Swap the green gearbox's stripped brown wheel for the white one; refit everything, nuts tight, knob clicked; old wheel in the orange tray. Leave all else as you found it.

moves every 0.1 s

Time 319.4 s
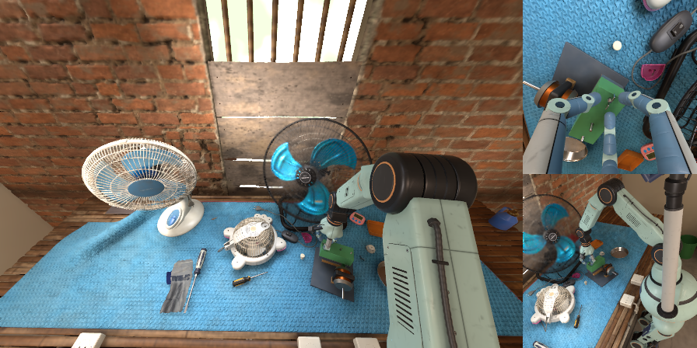C537 R571676363500600500534500594030t500477646i520512647m480511647e562546309

R500505500t500501500i500500499m500500499
R500502500i500500499
hold
hold
R500500501t500505500i495497500m504498500
R500500502t500511500i490494500m510495500
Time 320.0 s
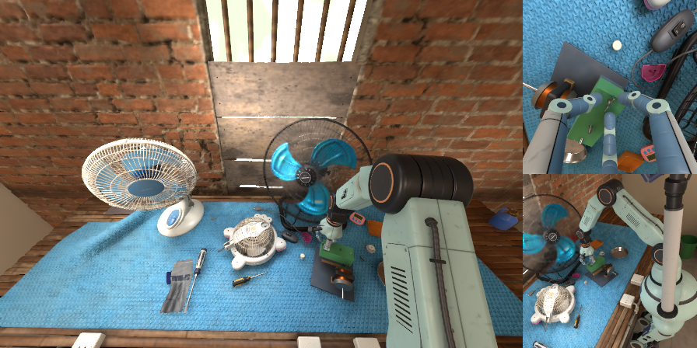C537 R571677363500600500534500594025t500480646i518510646m482510646e562547310

Rm510495500
Rt500503499i496497498m505497498
Rt500503500i497498500m503498500
R501501500500497500500t500504498i495497497m505497497
R500500500500479500500t500509496i489493494m510494495
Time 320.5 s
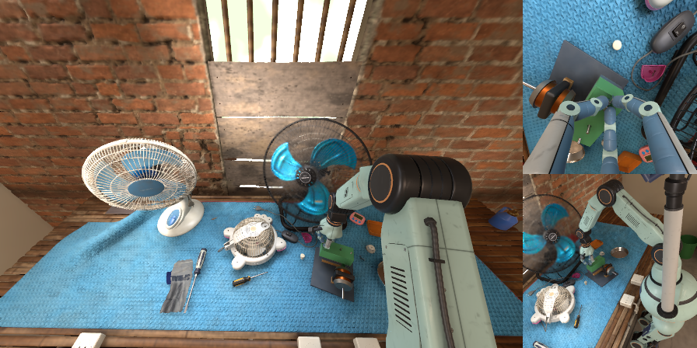C537 R571677364500600500528500596005t500489646i509506646m491505645e562548310

R499500500500459500500t500512494i484491490m515491491
R499500500500450500500i487490491m511493493
R499500499500449500500i490491493m509494494
R500500499500450500500
R500500499500449500500i491490493
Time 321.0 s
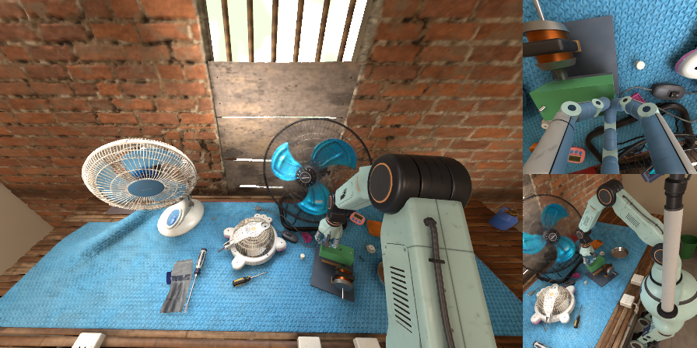C537 R570677363500600500439500579000t500492645i506506644m494504644e561548310

R500500499500449500500
R500500500500449500500
R500500500500449500500
R500500499500449500500
R500500499500449500500
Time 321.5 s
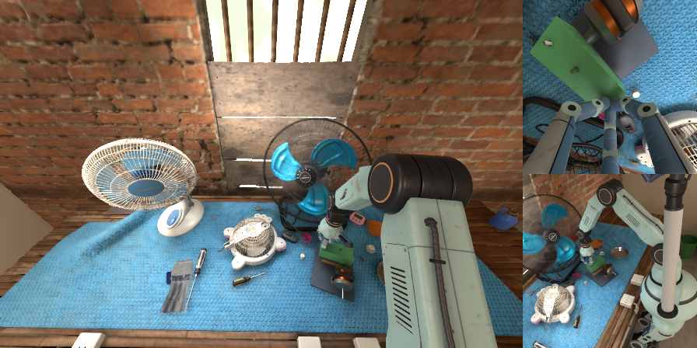C537 R570677363500600500400500494000t500491645i506505644m494504644e561547310

R501500500500450500500
R501500500500450500500
R501500500500452500500i492489493
R500500500500470500500
R500500501500489500500
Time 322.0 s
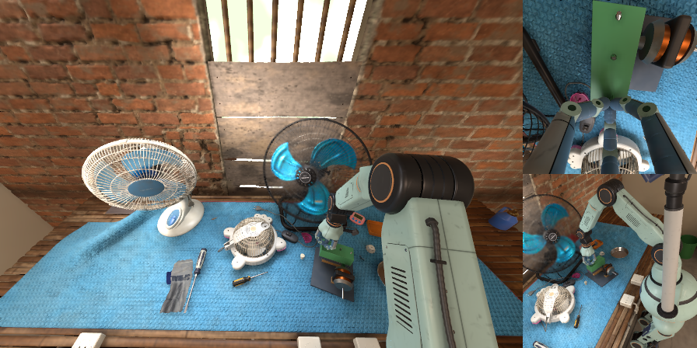C537 R570677363500600500430500429000t500491645i506505644m494504644e561547310

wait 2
R501500501t500508496i493492495m506495496
R501499502t500503499i498497499m502498499
Rt500499500i501500500m499500500
R501500502500504500500t500497500i503501500m497501500
R501500501500524500500t500494500i504501500m496502500
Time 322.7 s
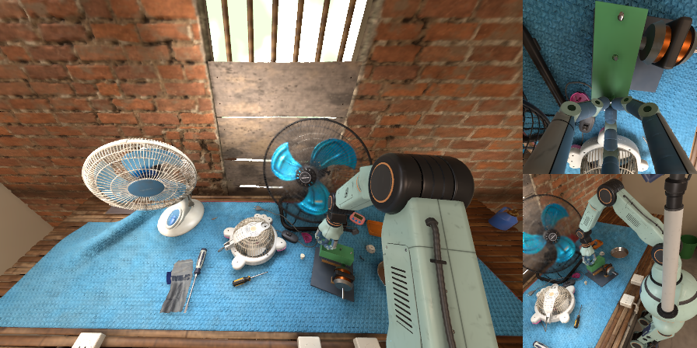C537 R570677363500600500429500429003t500490645i508507645m493506644e562547310

R501500501500544500500t500488500i511504500m488505501
R500500501500553500500t500490501i512504501m485505502
R500501501500556500500t500493501i508503501m484504502
R500501500500555500500m487502502
R500500499500555500500m497500501
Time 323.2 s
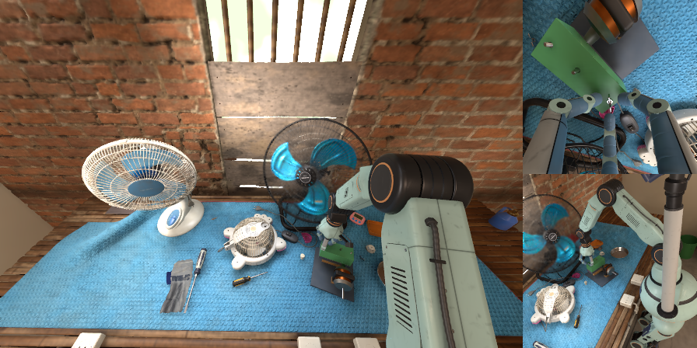C537 R570677363500600500401500517030t500479646i519511646m477512646e562547310

R500500500500554500500i500500501m503499501
R500500500500554500500t500499500
R500500500500553500500m504499500
R500500500500554500500
R500500500500554500500
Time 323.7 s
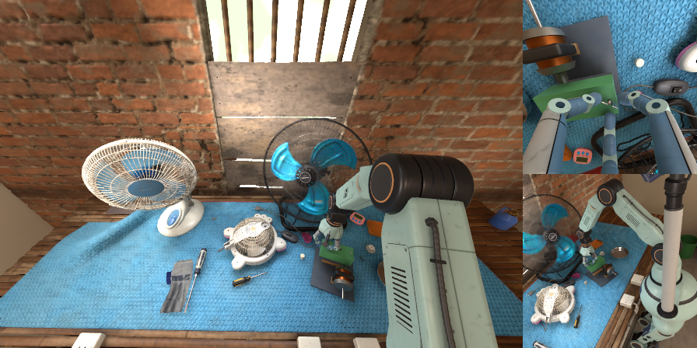C537 R570677363500600500464500593029t500477646i519511647m480511647e562547310

R500500500500554500500
R500500500500553500500
R500500500500554500500
R500500500500554500500
R500500500500551500500
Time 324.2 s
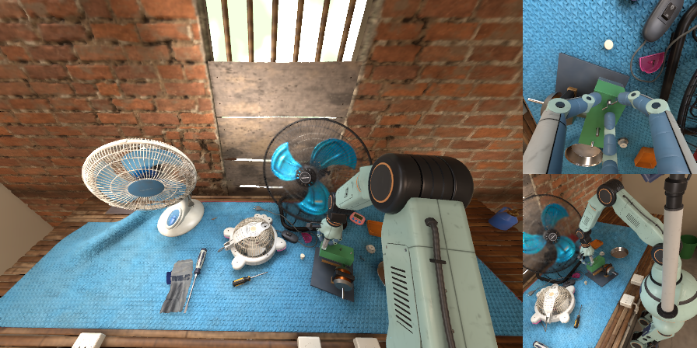C537 R570677363500600500562500579029t500477646i519511647m480511647e562547310

R500500500500531500500
R500500500500510500500
R500500500500502500500
hold
hold
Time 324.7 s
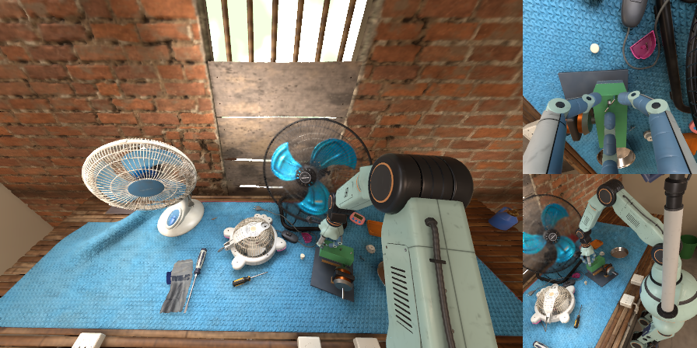C537 R570677363500600500581500558029t500477646i519511647m480511647e562547310

R501500500500501500500t500505500i494497500m505497500
R502500501500502500500t500511500i490495500m510494500
R501500501501502500500t500509501i495497500m507496500
Rt500504499i494496497m506497497
R500500500500500500500t500503500i497498500m503498500
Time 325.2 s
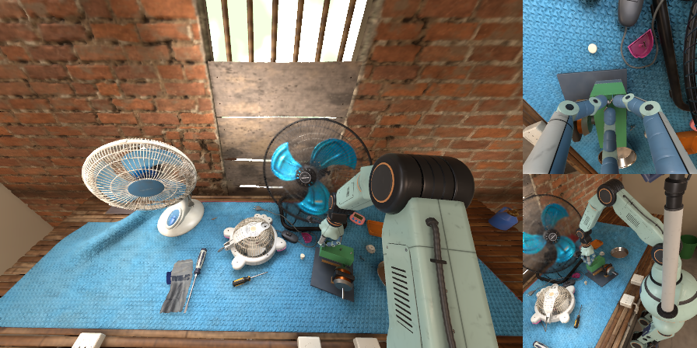C537 R571677363500600501583500556010t500487646i511507646m489506646e562547310

R500501500499496500500t500504498i494496497m506497497
R500501500500477500500t500509496i489493494m511494494
R499500500500456500500t500512494i484490490m516491490
R499499499500447500500i487490491m511493493
R499499500500445500500m511493493
